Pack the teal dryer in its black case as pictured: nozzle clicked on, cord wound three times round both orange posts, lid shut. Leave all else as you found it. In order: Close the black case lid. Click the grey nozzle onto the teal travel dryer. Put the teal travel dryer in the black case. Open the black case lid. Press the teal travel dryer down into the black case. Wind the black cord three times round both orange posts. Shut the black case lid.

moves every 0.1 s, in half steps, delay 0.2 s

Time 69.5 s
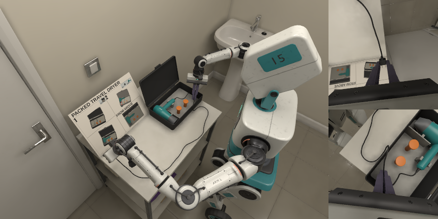C552 R554769488496597476401500516004e628699528 L435736367453583531439495421023e524702303

L487412444510492518500
L487412441510492518500
L487412441509490517500
L488412442509490517500
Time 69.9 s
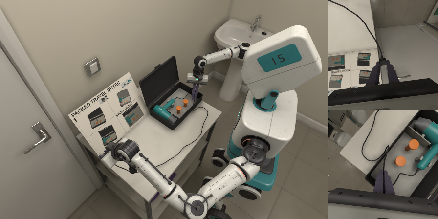C552 R554769488496597476401500516004e628699528 L432717354441573533445494416023e529699295

L488412442509490517500e521480478
L488410442510490518500
L490412441510490518500
L487412441509490517500
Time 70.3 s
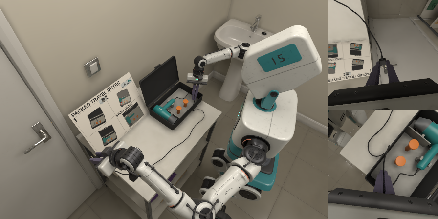C552 R554769488496597476401500516004e628699528 L430699343431564533452493413023e533695291

L487410441509490517500
L488410442510490518500
R499500499500502500500 L490410441510490518500
R498500496497506500500 L488410440509490517500
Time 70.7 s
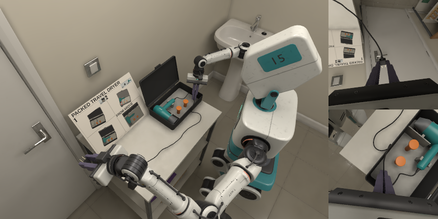C552 R554769488496597476401500516004e628699528 L427680330421552533459495409023e535692289

R498502490496512502500 L490410441509490517500
R497504483493522502500 L490410441510490518500
R494504478492528503500 L490410441510490518500e497474509
R492504473490532505500 L488414442508490518500e499472510
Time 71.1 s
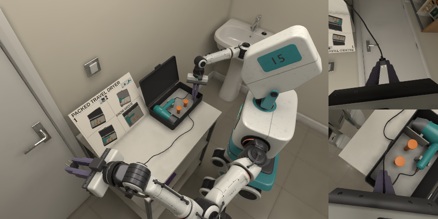C552 R553770486494596474403500523004e629700528 L425660317413540530466497406023e533688291

R489504471487532505500 L491420448506490517500
R482504464487526505500 L494440459507492512500
R475502457490520505500 L495462473506494508500
R469500451494516503500e472498495 L497482486
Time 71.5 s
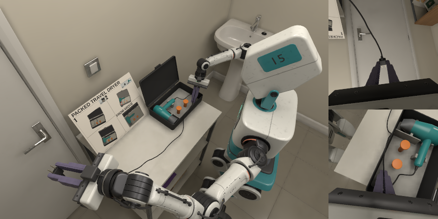C552 R551771480485594469410500545004e631702528 L423642305408527527472499404023e532682294

R463498452497510503500e460494493 L498494496
R460496452499506501500
R460496452499506501500
R460494452
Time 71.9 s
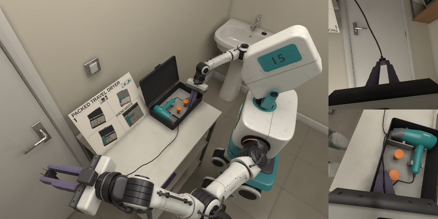C552 R543770468479592467416500554004e622701527 L422639303406524525474500403023e532681295

R463492455500504500500
R466484460
R469478466
R474474473
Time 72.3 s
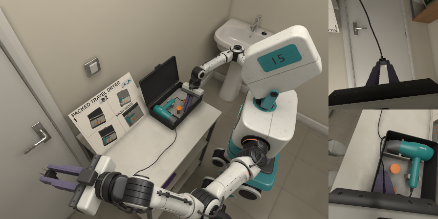C552 R536769459479592468417501556004e611701523 L422639303406524525474500403023e532681295

R478472479
R487478485
R493486490499500501511
R496492496
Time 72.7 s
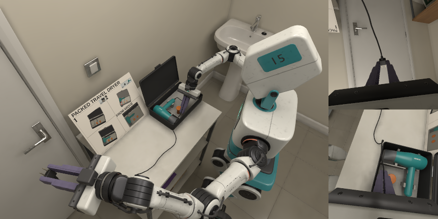C552 R530763454478592468417500556004e605699520 L422639303406524525474500403023e532681295

R497496497
hold
hold
hold
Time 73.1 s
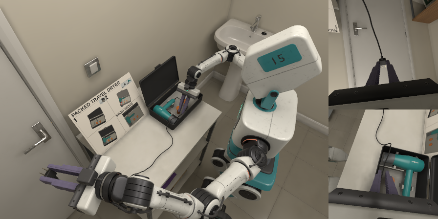C552 R530762453478592467417500556015e605699520 L422639303406524525474500403023e532681295

hold
hold
hold
R500494500
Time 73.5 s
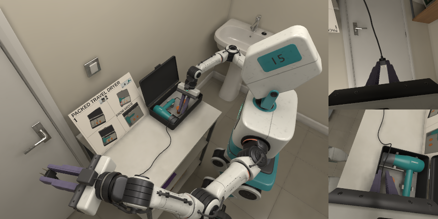C552 R530762453478592467417500556015e605699520 L422639303406524525474500403023e532681295

R500484500
R500472500503498500500
R501464499504494498500e490472493
R501466493508486497500
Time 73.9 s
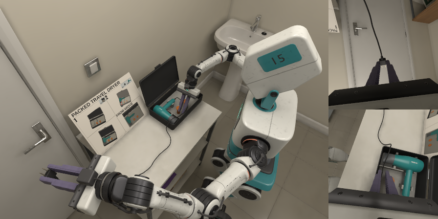C552 R530760453478592467417500556015e605697520 L422639303406524525474500403023e532681295

R501474490514478497500
R500482489518474495500
R500486489520472494500
R501486487520470494500
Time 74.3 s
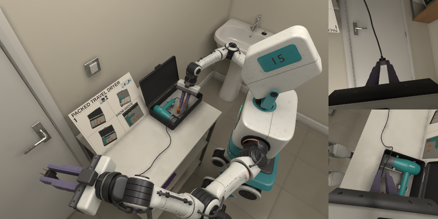C552 R530753452484595473411498545015e599692516 L422639303406524525474500403023e532681295

R501486487520470494500
R500486489520470494500
R500488489520470494500
R500488489518472495500
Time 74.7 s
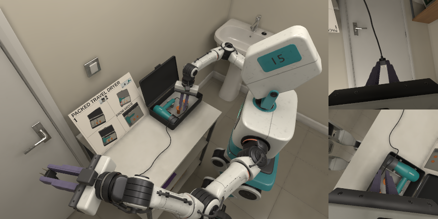C552 R530750449494599486402497521015e590687508 L422639303406524525474500403023e532681295

R500488489518474495500
R498490493514480497500
R498494496508488497500
R499496499504494498500
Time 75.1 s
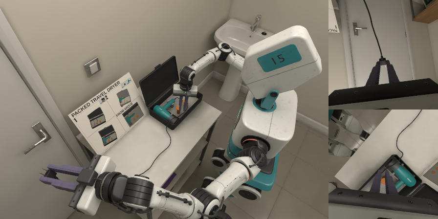C552 R530747446499600497400499503015e584683500 L422639303406524525474500403023e532681295

hold
hold
hold
R500500500499462501500
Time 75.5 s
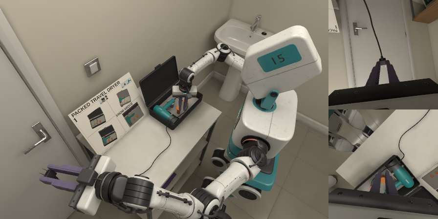C552 R530747446500600500400500499015e583683499 L422639303406524525474500403023e532681295

R500500500500422500500e502506504
R501502499500402500500
R501502499500394500500
R501500501500392500500e499504499
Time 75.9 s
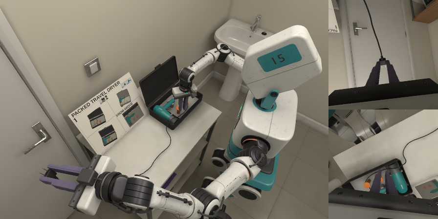C552 R530747446500600500417500444015e583684499 L422639303406524525474500403023e532681294

R500500500500392500500
R500500500500392500500
R499500499500398500500
R498500490500432503500
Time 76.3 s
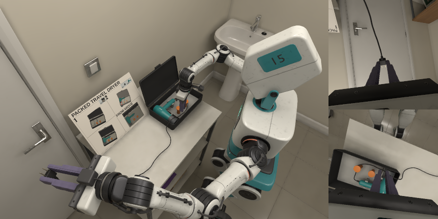C552 R530747446500600499483499401015e583686499 L422639303406524525474500403023e532681295

R498502479499466504500
R496502463497476509500
R494504451495474511500e493498490
R494504442493470513500
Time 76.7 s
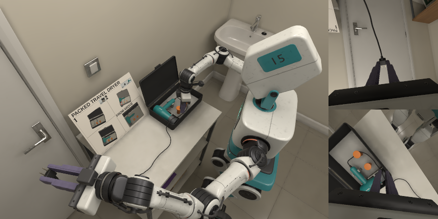C552 R529747442497600498511499401015e581688498 L422639303406524525474500403023e532681295

R492504438493468513500
R492504435493468513500
R491502437493468513500
R494502437493468513500
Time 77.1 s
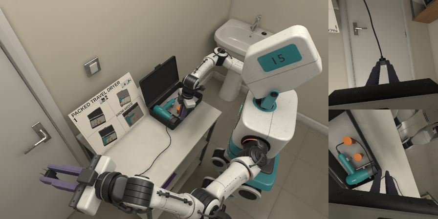C552 R527748426487599491537496407015e579688495 L422639303406524525474500403023e532681294

R494504437493468513500
R494504437493466516500
R494502437493466516500
R494502439493470513500e490506482
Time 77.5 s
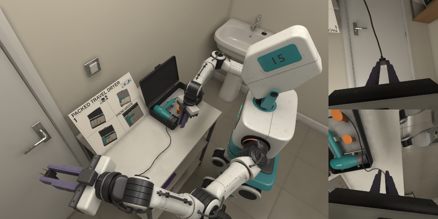C552 R526749413480596482560498420015e576691490 L422639303406524525474500403023e532681294

R495502444493472510500
R496502458495478509500
R498502470496486507500
hold
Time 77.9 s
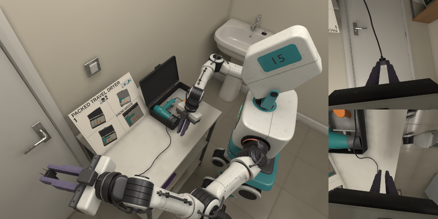C552 R525749402478594475573499432015e573693486 L422639303406524525474500403023e532681294

R500500497500498500500
hold
hold
R487506505499502501538
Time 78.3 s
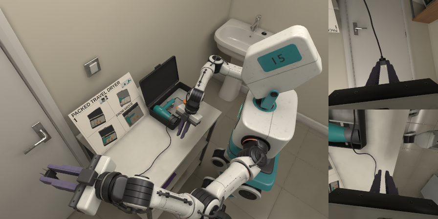C552 R525749401477594474575500434015e573693485 L422639303406524525474500403023e532681294

R472512512499506501500
R457522520497510503500
R446528523497512503500
R451526523497512503500
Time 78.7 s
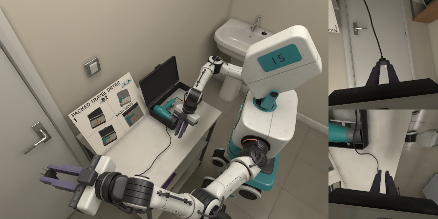C552 R518753404475593474572500430036e573695486 L422639303406524525474500403023e532681294

R467516515497508503500
R485508508
R494502503501502501500
hold
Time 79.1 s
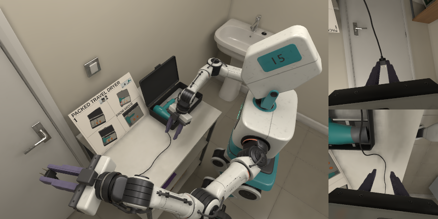C552 R512756406473593474568500427053e573698486 L422639303406524525474500403023e532681294

hold
R501510499501498499486
R503524497504496496500
R503542497507494493500e491506480
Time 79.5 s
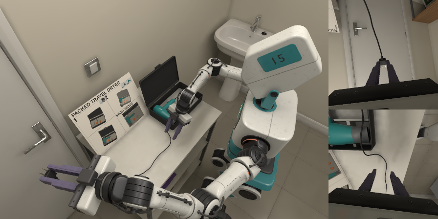C552 R511757407473593475568500427053e573699485 L422639303406524525474500403023e532681294

R504554498508492491500
R504558498508490491500
R504556498508490491500
R501548499507494493500
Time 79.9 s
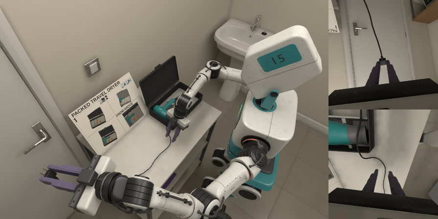C552 R512767406480596479572500431039e571702481 L422639303406524525474500403023e532681294

R501538499504498496492
R501524499
R501516501
hold
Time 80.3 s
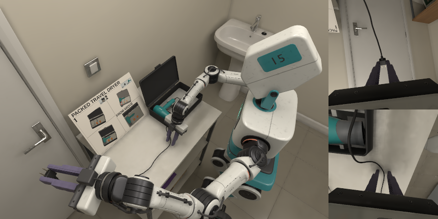C552 R513776406484597482574499433031e570706477 L422639303406524525474500403023e532681294

hold
hold
R500500500500500500470
hold
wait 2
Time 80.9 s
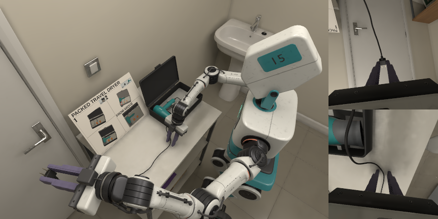C552 R513777406484597482574500433027e570706477 L422639303406524525474500403023e532681294

hold
hold
hold
hold
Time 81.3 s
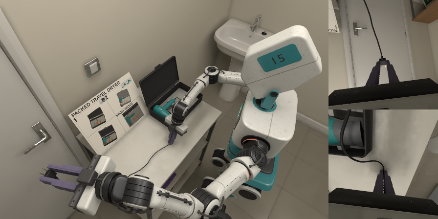C552 R513777406484597482574500433003e570706477 L422639303406524525474500403023e532681294

hold
hold
hold
hold
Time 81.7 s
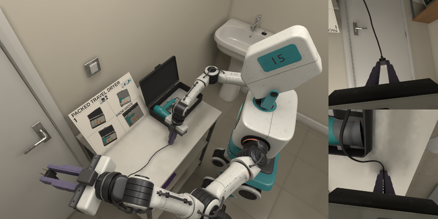C552 R513777406484597482574500433003e570706477 L422639303406524525474500403023e532681294

hold
hold
hold
hold
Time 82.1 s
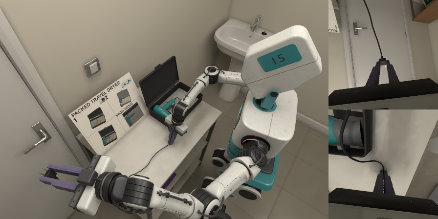C552 R513777406484597482574500433003e570706477 L422639303406524525474500403023e532681294

hold
hold
hold
hold
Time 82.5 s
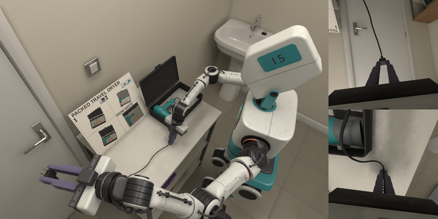C552 R513777406484597482574500433003e570706477 L422639303406524525474500403023e532681294

hold
hold
hold
hold
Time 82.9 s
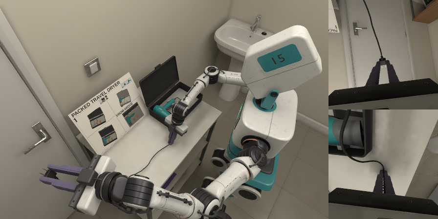C552 R513777406484597482574500433003e570706477 L422639303406524525474500403023e532681294

hold
hold
hold
hold
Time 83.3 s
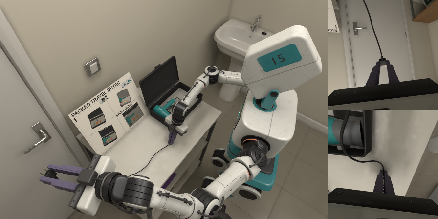C552 R513777406484597482574500433003e570706477 L422639303406524525474500403023e532681294

hold
hold
hold
hold
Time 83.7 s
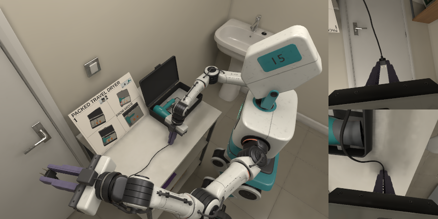C552 R513777406484597482574500433003e570706477 L422639303406524525474500403023e532681294

hold
hold
hold
hold
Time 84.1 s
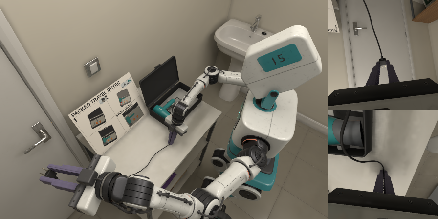C552 R513777406484597482574500433003e570706477 L422639303406524525474500403023e532681294

hold
R500500500500500500523
hold
hold
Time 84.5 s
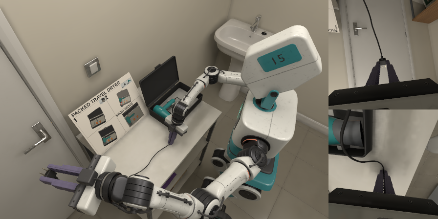C552 R513777406484597482574500433003e570706477 L422639303406524525474500403023e532681294

hold
hold
hold
hold
